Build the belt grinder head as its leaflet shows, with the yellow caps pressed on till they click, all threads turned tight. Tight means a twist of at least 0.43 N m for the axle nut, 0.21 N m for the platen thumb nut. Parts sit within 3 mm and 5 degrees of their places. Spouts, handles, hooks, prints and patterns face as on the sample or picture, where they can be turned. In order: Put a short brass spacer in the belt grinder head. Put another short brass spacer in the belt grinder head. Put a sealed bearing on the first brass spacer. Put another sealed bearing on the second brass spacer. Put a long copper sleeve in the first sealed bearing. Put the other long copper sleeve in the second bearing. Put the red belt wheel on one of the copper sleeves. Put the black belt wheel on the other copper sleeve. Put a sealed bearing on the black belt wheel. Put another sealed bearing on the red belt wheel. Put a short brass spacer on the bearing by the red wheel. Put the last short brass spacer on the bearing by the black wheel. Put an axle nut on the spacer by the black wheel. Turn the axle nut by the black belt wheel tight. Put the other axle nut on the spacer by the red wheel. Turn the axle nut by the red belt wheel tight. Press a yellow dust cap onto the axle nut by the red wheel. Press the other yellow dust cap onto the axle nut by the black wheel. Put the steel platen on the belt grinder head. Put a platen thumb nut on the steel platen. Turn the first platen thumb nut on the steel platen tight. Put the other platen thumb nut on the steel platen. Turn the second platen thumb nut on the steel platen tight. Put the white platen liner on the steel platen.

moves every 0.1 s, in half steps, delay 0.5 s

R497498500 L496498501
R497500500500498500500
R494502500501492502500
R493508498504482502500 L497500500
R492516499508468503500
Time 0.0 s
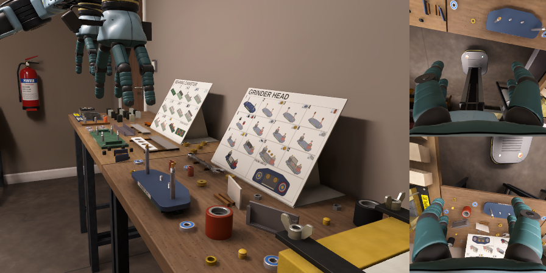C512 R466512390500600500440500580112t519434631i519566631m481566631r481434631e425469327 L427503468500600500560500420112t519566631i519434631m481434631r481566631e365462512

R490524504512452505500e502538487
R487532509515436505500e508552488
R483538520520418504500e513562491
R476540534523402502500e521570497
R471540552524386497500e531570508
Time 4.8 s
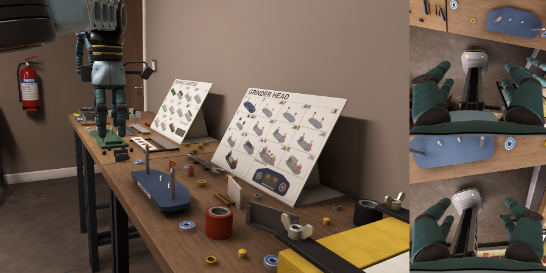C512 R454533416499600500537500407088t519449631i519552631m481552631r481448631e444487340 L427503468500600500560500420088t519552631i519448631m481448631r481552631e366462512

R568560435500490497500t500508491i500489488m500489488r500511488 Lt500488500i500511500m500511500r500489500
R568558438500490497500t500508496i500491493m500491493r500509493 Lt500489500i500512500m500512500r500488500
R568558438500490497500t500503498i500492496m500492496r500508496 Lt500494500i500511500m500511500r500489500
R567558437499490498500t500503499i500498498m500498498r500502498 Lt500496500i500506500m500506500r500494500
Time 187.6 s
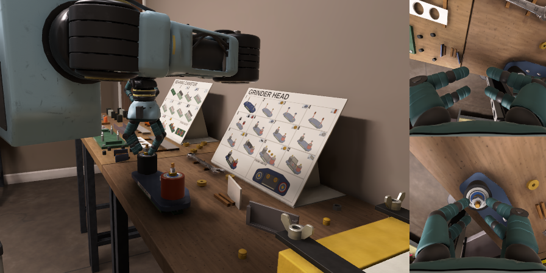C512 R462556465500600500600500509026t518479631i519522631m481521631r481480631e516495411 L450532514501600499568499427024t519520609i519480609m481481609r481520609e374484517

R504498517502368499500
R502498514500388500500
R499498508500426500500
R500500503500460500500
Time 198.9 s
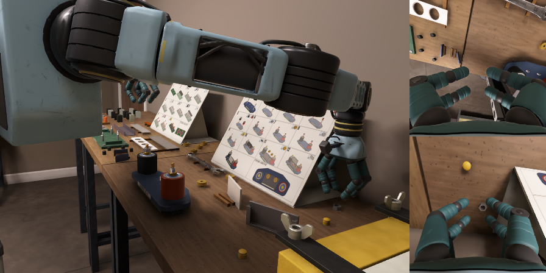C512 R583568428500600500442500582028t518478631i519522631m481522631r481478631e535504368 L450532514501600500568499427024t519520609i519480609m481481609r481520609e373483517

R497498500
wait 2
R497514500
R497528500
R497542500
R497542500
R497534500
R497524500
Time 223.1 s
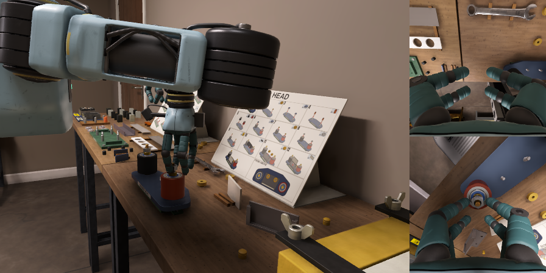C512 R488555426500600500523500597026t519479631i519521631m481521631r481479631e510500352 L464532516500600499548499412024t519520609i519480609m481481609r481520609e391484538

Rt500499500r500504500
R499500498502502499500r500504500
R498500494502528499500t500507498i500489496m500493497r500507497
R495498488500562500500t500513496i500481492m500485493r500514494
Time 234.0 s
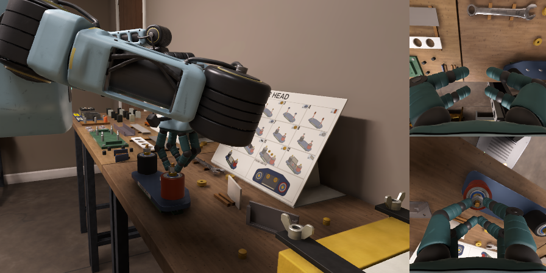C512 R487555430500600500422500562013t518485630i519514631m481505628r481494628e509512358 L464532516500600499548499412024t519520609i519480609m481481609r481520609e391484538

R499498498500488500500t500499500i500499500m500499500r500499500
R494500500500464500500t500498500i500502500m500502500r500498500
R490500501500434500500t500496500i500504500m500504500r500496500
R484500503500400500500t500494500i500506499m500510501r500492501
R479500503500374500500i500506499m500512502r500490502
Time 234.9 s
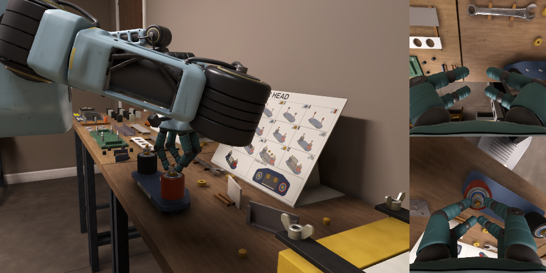C512 R486556431500600500411500545020t518482630i519518632m481508628r481491628e509512359 L464532516500600499548499412024t519520609i519480609m481481609r481520609e391484538

R483500483499352498500
R486500481500352500500m500501500r500499500
R489498478500352500500
R493498477500352500500e503478476
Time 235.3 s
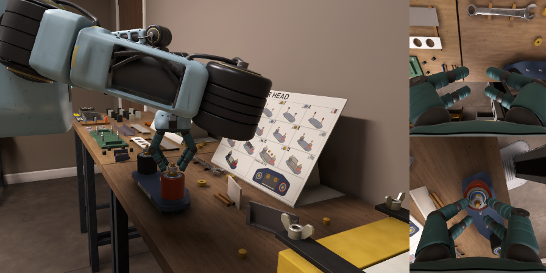C512 R483555431500600500405500469028t518478631i519522631m481519630r481481630e509510360 L464532516500600499548499412024t519520609i519480609m481481609r481520609e391484538

R499498474500352500500
R503500476500352500500
R507500478499352498500
R513500481499352498500
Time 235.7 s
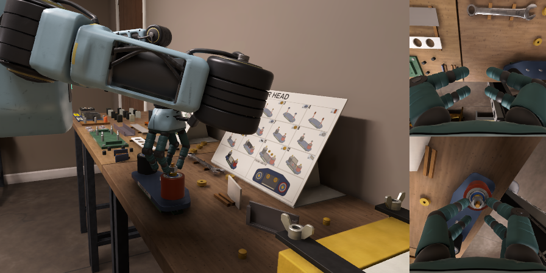C512 R480556429500600500459500409027t518479631i519522631m481520631r481480631e510508358 L464532516500600499548499412024t519520609i519480609m481481609r481520609e391484538

R515500484499352498500
R518498487500352500500
R519498491500352500500
R520498496500352500500
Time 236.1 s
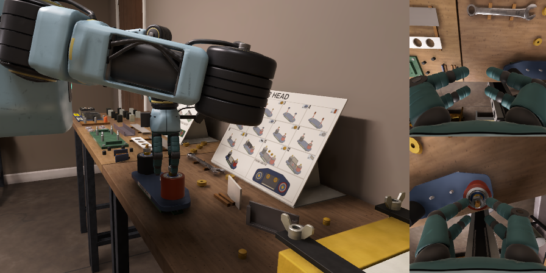C512 R480555425500600500540500408027t518479631i519522631m481521631r481479631e510505354 L464532516500600499548499412024t519520609i519480609m481481609r481520609e391484538

R521500500499352498500
R520500504499352498500
R518500508499352498500e504482505
R515498511500354500500e504484507
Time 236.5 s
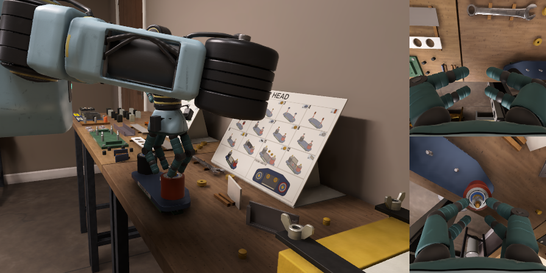C512 R483555423501600500595500468027t518479631i519522631m481521631r481479631e510503351 L464532516500600499548499412024t519520609i519480609m481481609r481520609e391484538

R512498514500368500500
R508498512500388500500
R504498507499426498500
R501500504499460498500
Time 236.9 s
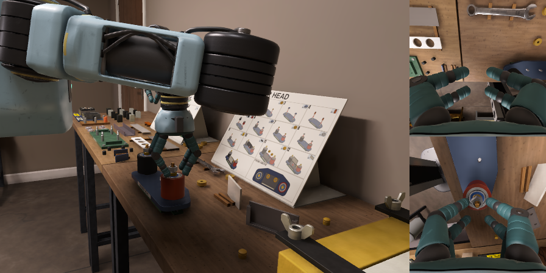C512 R486556423501600501587499549027t518479631i519522631m481521631r481479631e510501350 L464532516500600499548499412024t519520609i519480609m481481609r481520609e391484538

R498500501
R499500498500496500500
hold
hold
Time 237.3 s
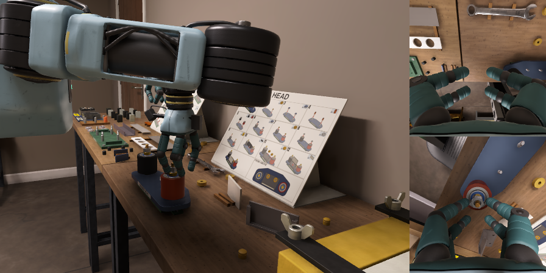C512 R488555425500600501534499594027t518479631i519522631m481521631r481479631e510499352 L464532516500600499548499412024t519520609i519480609m481481609r481520609e391484538

R499498498500492500500t501504500i500495500m500496500r500504500
R498498501500486500500
R498500501500484500500i500495500m500496500r500504500
R498500501501486502500t500504500i500495500m500496500r500504500
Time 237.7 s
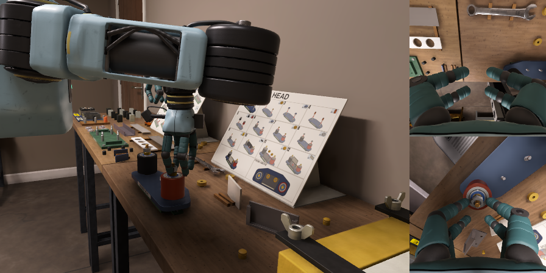C512 R488555426501600500523500597027t518479631i519522631m481521631r481479631e510499352 L464532516500600499548499412024t519520609i519480609m481481609r481520609e391484538

R499500498501490502500i500495500m500496500r500504500
R499500498500492500500t500504500i500499500m500496500r500504500
R499500498500494500500t500498500m500496500r500504500
R499500498500500500500t499500500i500498499m500498500r500502500
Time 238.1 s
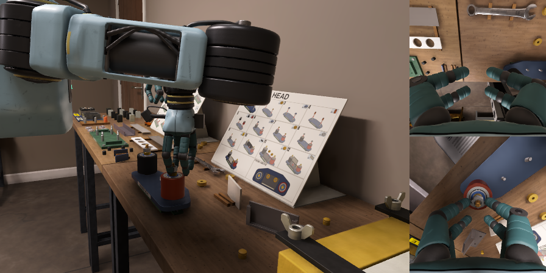C512 R488555426501600500518500598020t519482631i519518631m481518631r481482631e510499353 L464532516500600499548499412024t519520609i519480609m481481609r481520609e391484538

R498500494500528500500t500505498i500489496m500493497r500507497
R495500488500562500500t500512496i500481492m500486493r500514493
R491498484500600500500t500515494i500476489m500481490r500520490
R489498481500628500500r500515492
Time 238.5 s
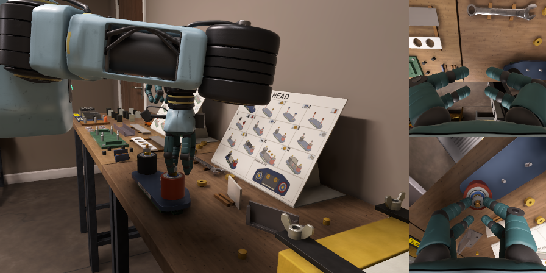C512 R488555426500600500513500599016t519484631i519517632m481514631r481486631e510499353 L464532516500600499548499412024t519520609i519480609m481481609r481520609e391484538

R484498482500644500500t500514494
R481498485500650500500i500477489
R477498488500652500500e499506496
R475498493501652502500e498504501
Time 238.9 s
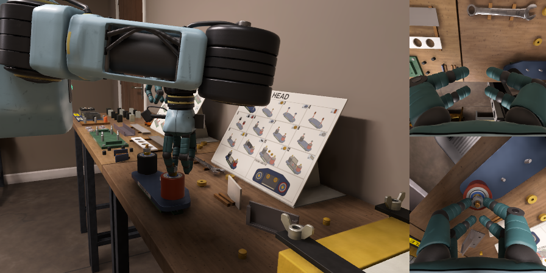C512 R488556425500600500531500595014t519485630i519515631m481506628r481494628e510500351 L464532516500600499548499412024t519520609i519480609m481481609r481520609e391484538

R475498498501652502500
R476498503501654502500
R477498507500654500500
R479498513500654500500
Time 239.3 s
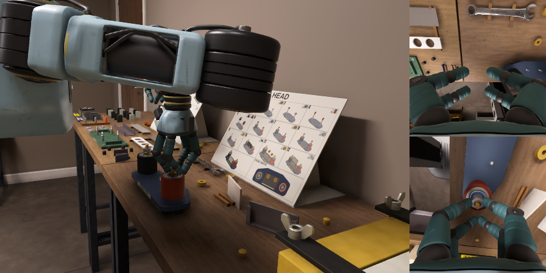C512 R486556423500600500589500545013t518485630i519514631m481506628r481495628e510502350 L464532516500600499548499412024t519520609i519480609m481481609r481520609e391484538

R482498516500652500500
R487498519500652500500
R491498521500652500500
R497498521500654500500e503510521
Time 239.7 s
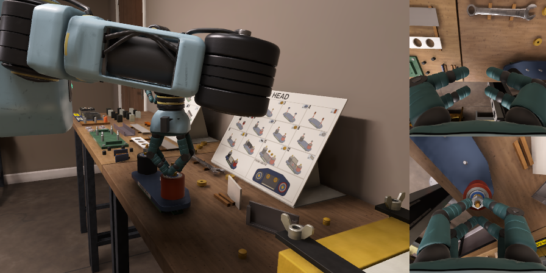C512 R482556423500600500592500461013t518485630i519514631m481506628r481495628e510503351 L464532516500600499548499412024t519520609i519480609m481481609r481520609e391484538

R501498520502654499500
R507498520502652499500
R510498518502652499500
R515498514501652502500
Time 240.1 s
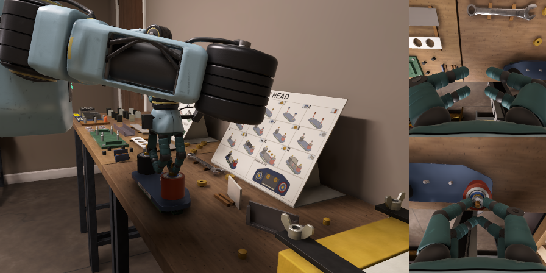C512 R480556425500600500531500405013t518485630i519514631m481506628r481495628e510506356 L464532516500600499548499412024t519520609i519480609m481481609r481520609e391484538

R518498511500652500500
R519498507500652500500
R521498503500654500500
R521498497500650500500
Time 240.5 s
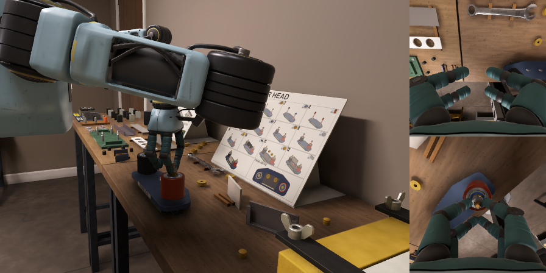C512 R480556429500600500448500415013t518485630i519514631m481506628r481495628e510508359 L464532516500600499548499412024t519520609i519480609m481481609r481520609e391484538

R519498494500636500500
R515500493500614500500
R509498492500576500500
hold
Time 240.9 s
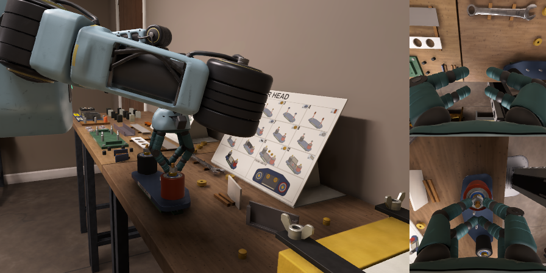C512 R483556431500600500401500484013t518485630i519514631m481506628r481495628e509511359 L464532516500600499548499412024t519520609i519480609m481481609r481520609e391484538

R500498497500516500500
hold
hold
hold
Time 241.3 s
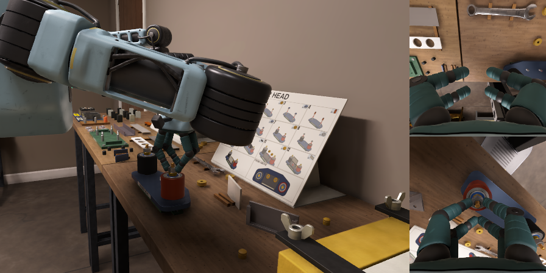C512 R486556430500600501416499555013t518485630i519514631m481506628r481495628e509513358 L464532516500600499548499412024t519520609i519480609m481481609r481520609e391484538

R499498498499496498500t500507497i500488495m500493497r500507497
R497498500499488498500t500499500i500499500m500499500r500499500
R493498501500464500500t500498500i500502500m500502500r500498500
R490498504500434500500t500496500i500504500m500504500r500496500e504490507
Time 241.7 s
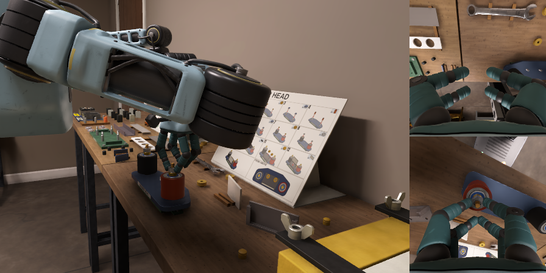C512 R487556430500600501423499564013t518485630i519514631m481506628r481495628e508513357 L464532516500600499548499412024t519520609i519480609m481481609r481520609e391484538

R484500503500400500500t500496500i500504500m500505500r500496500e507482508
R481500503500376500500e506484510
R479500500500362500500t500499500i500502500m500505501r500495501e505486509
R478498496500356500500i500502500m500507502r500493502
R477498491500354500500m500508502r500492502
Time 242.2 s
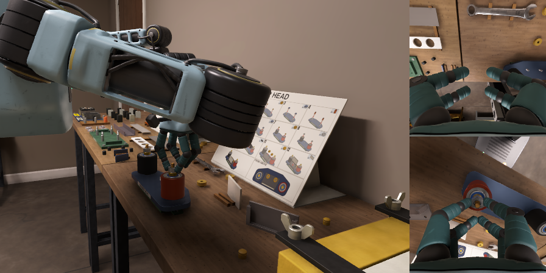C512 R486556430500600500417500555017t518483631i519516631m481507628r481492628e509512358 L464532516500600499548499412024t519520609i519480609m481481609r481520609e391484538

R478500487500352500500t500500501m500507502r500493502
R483500483502352499500
R486500481502352499500m500503501r500497501
R489498478500352500500t500499500
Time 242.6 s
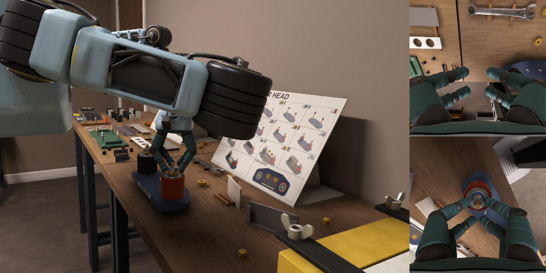C512 R484556431500600500400500490024t518480631i519520631m481512628r481488628e510510360 L464532516500600499548499412024t519520609i519480609m481481609r481520609e391484538

R493498477500352500500
R497500476500352500500r500499500
R503500476500354500500
R509500477500354500500
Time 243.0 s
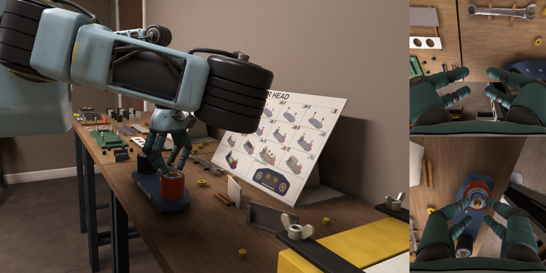C512 R480556429500600500440500420025t518480631i519521631m481519631r481481631e510508359 L464532516500600499548499412024t519520609i519480609m481481609r481520609e391484538

R511498480500352500500
R514500483500352500500e499482477
R518500487500352500500e500480479
R519500491502352499500
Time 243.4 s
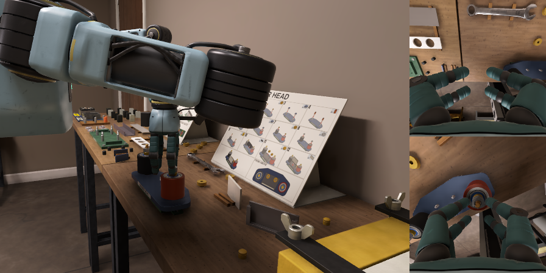C512 R480556426500600501519501402026t518479631i519521631m481520631r481480631e510506355 L464532516500600499548499412024t519520609i519480609m481481609r481520609e391484538

R520498496502352499500
R521498500500352500500
R520500504499352498500
R518500508500352500500
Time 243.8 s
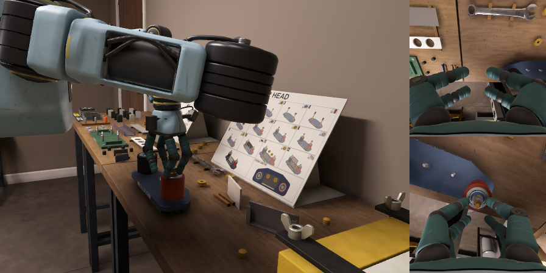C512 R482556423500600500585500448026t518479631i519521631m481520631r481479631e510503351 L464532516500600499548499412024t519520609i519480609m481481609r481520609e391484538

R516500512502356499500
R512498514502368499500
R508498512502388499500
R504498507500426500500
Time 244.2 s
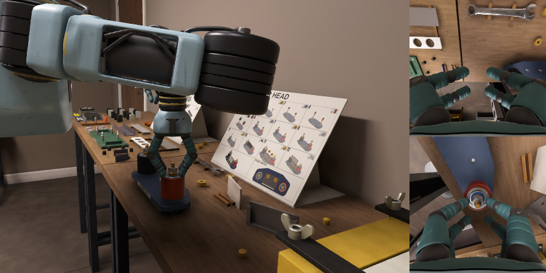C512 R485556422500600500596500528026t518479631i519521631m481520631r481479631e510501350 L464532516500600499548499412024t519520609i519480609m481481609r481520609e391484538

hold
R498500501500486500500
R499500498
hold
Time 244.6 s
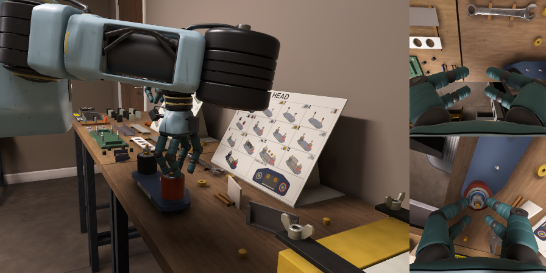C512 R488556425500600501547499588026t518479631i519521631m481520631r481479631e510500351 L464532516500600499548499412024t519520609i519480609m481481609r481520609e391484538

hold
R499500498500492500500t500505500i500494500m500495500r500504500
R498500501499486498500
R498500501499484498500t500505500r500504500
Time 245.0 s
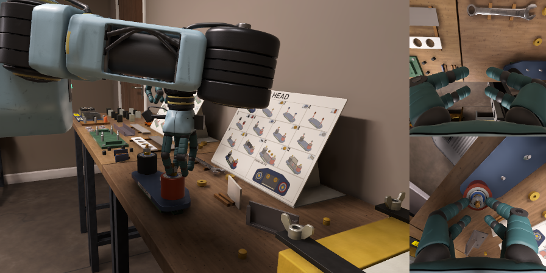C512 R488556426500600501525500597026t518479631i519521631m481520631r481479631e510500352 L464532516500600499548499412024t519520609i519480609m481481609r481520609e391484538

R500498500499486498500t500505500i500494500m500495500r500504500e503492503
R499498498500490500500t500501500i500499500m500495500r500504500
R499498498500492500500r500504500
R499500498500494500500m500496500r500504500
R499500498500500500500r500504500
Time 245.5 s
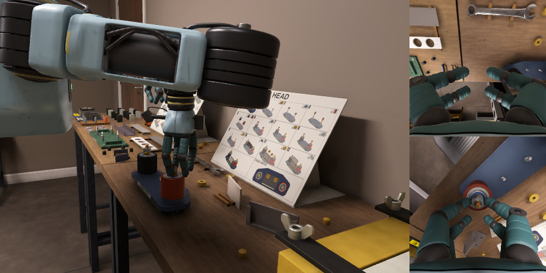C512 R488556426500600500520500598018t518483631i519517631m481517631r481482631e510500353 L464532516500600499548499412024t519520609i519480609m481481609r481520609e391484538

R498500494502526499500t500509497i500486495m500490496r500509496
R496500490502558499500t500522490i500467482m500472483r500528484
R493500485500592500500t500533480i500454465m500460466r500539467
R490500482500616500500t500534477i500453459m500462464r500538465
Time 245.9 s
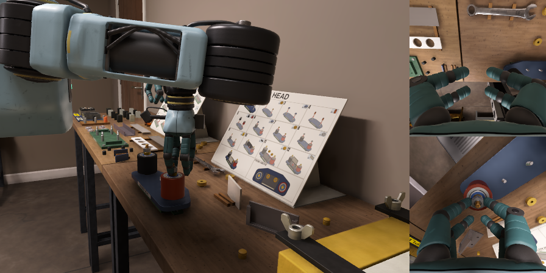C512 R488556426500600500514500599017t518483632i519517632m481512631r481486631e510499353 L464532516500600499548499412024t519520609i519480609m481481609r481520609e391484538

R486498483500632500500i500452459
R484498485502638499500
R481498487500640500500m500463465
R479498491501640502500e499504498
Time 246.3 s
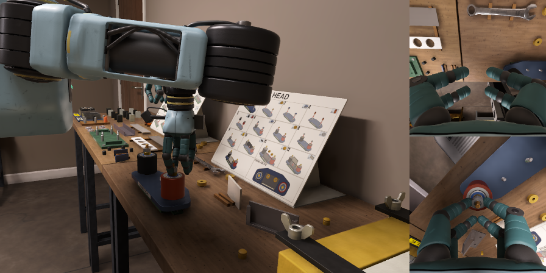C512 R488556425501600500532500595013t518486631i519515631m481504628r481494628e510500352 L464532516500600499548499412024t519520609i519480609m481481609r481520609e391484538

R478498496501640502500
R479498500501640502500
R480498504500642500500
R480498507500642500500
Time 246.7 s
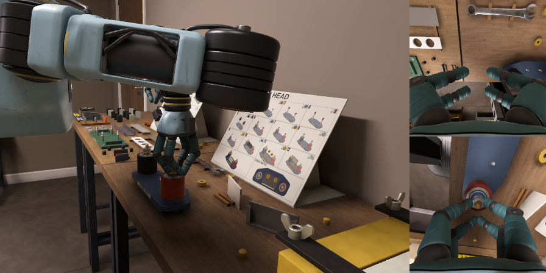C512 R486556423501600500586499550012t518487630i519514631m481504628r481495628e510502350 L464532516500600499548499412024t519520609i519480609m481481609r481520609e391484538

R482498510502640499500
R485498513502640499500
R490498516503640500500
R493498517503642500500
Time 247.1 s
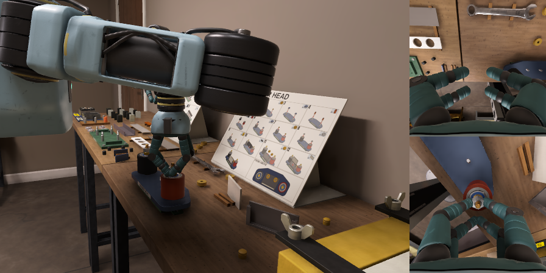C512 R483556422500600500597500474012t518486630i519514631m481504628r481495628e510503351 L464532516500600499548499412024t519520609i519480609m481481609r481520609e391484538

R497498518503642500500e500510521
R500498518502638499500
R503498516500624500500
R505498512502610499500
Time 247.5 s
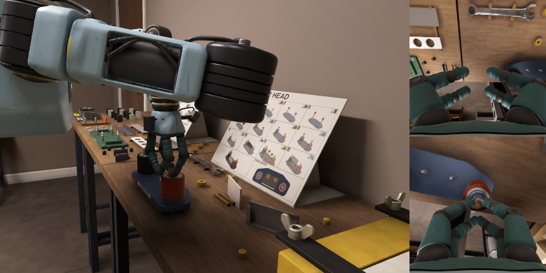C512 R480556425501600500549499413012t518487630i519514631m481504628r481495628e510506355 L464532517500600499548499412024t519520609i519480609m481481609r481520609e391484538

R506498510502598499500
R507498508502590499500
R507498505502580499500
R505498503502568499500
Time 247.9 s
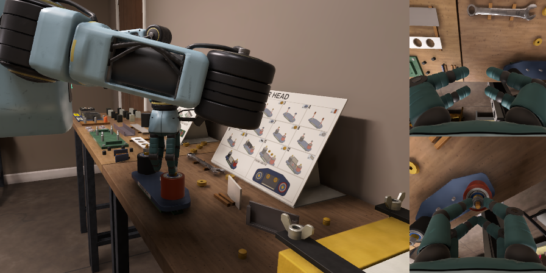C512 R480556428500600500473500404012t518487630i519514631m481504628r481495628e510508358 L464532517500600499548499412024t519520609i519480609m481481609r481520609e391484538

R505498503500558500500
R504498502500550500500
R503498500502544499500
R503498500502538499500
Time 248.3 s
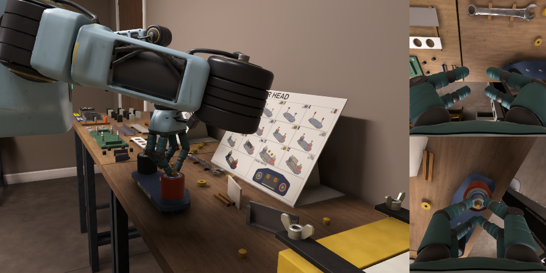C512 R481556430500600500426500432012t518487630i519514631m481504628r481495628e510509360 L464532516500600499548499412024t519520609i519480609m481481609r481520609e391484538

R503498500502534499500
R503498500500530500500
Rt503533479i499452458
R500498500500512500500
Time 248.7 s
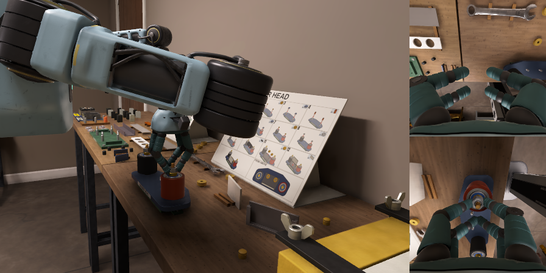C512 R482556431500600500409500459012t517486630i519514631m481504628r481495628e509510360 L464532516500600499548499412024t519520609i519480609m481481609r481520609e391484538

hold
Ri499452458
Ri499452458
Ri498452458
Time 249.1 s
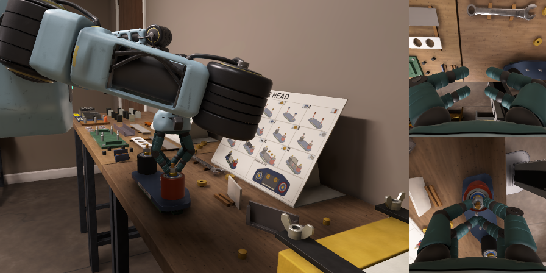C512 R483556431500600500403500476012t516486630i519514631m481504628r481495628e509511360 L464532516500600499548499412024t519520609i519480609m481481609r481520609e391484538

Rt502518492i499470484m500478486r500522486
Rt499500500i500499500m500499500r500499500
R497496500t500498500i500502500m500502500r500498500
Rt500496500i500504500m500504500r500496500
R499498498t501493500i500506499m500511501r500491501
Rt502492500i500506499m500513502r500489502
Rt502496500i500504499m500512502r500490502
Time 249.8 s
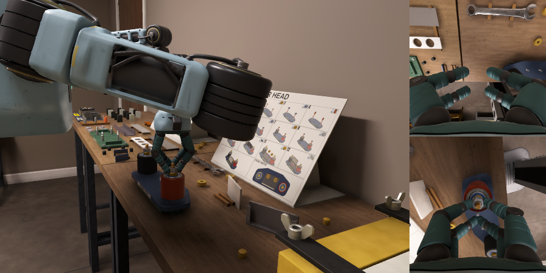C512 R483556431500600500402500478013t516486630i519515631m481504628r481494628e509511360 L464532516500600499548499412024t519520609i519480609m481481609r481520609e391484538

Ri500501500m500508502r500493502
Rt501501500m500505501r500495501
hold
hold
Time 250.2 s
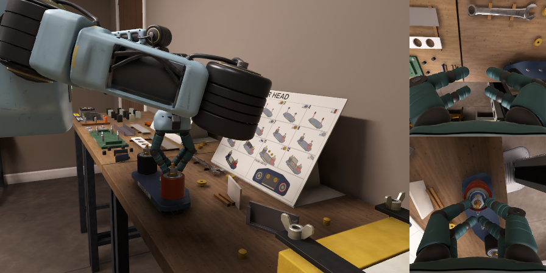C512 R483556431500600500402500479024t516480631i519520632m481511629r481488629e509511360 L464532516500600499548499412024t519520609i519480609m481481609r481520609e391484538

R499498498
R497494497
R499486496
R501474480502496499500
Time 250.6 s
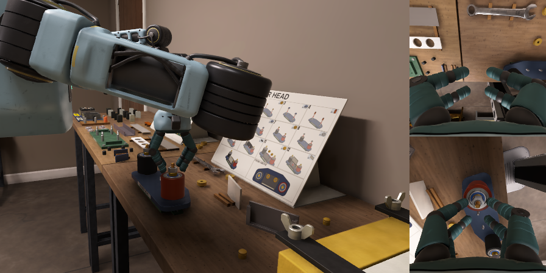C512 R483556431500600500402500480029t518477631i519522631m481521631r481479631e509511360 L464532516500600499548499412024t519520609i519480609m481481609r481520609e391484538

R509462455502492499500
R515464423500486500500
R522476394500480500500
R531494377498476501500
R541508374500476500500
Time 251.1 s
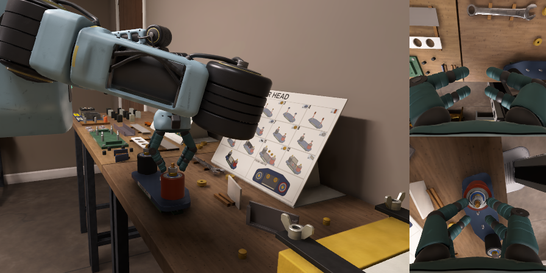C512 R483555431500600500402500480028t518478631i519522631m481521631r481478631e509510359 L464532516500600499548499412024t519520609i519480609m481481609r481520609e391484538

R552524380497474500500
R564538391497474500500
R573550404497476500500
R582560418499478498500
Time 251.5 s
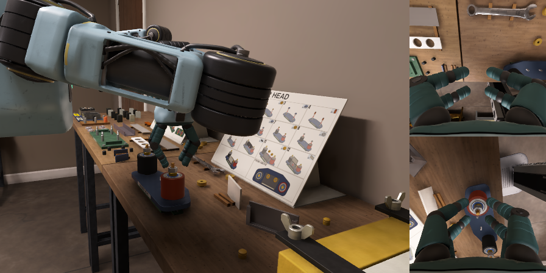C512 R486550419501600501404501472028t518478631i519522631m481521631r481478631e507506343 L464532516500600499548499412024t519520609i519480609m481481609r481520609e391484538

R587566430499478498500
R591570437499478498500
R583564446499480498500
R567552458500486497500
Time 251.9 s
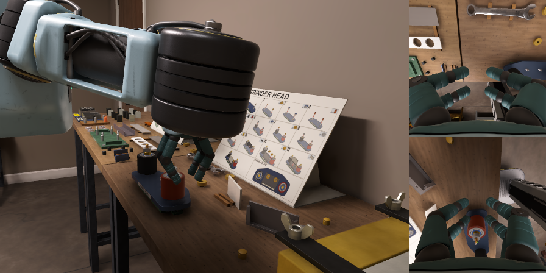C512 R495554400500600501409500458028t518478631i519522631m481521631r481478631e495502321 L464532516501600499548499412024t519520609i519480609m481481609r481520609e391484538

R543534470500490497500
R522518483
hold
R502502499
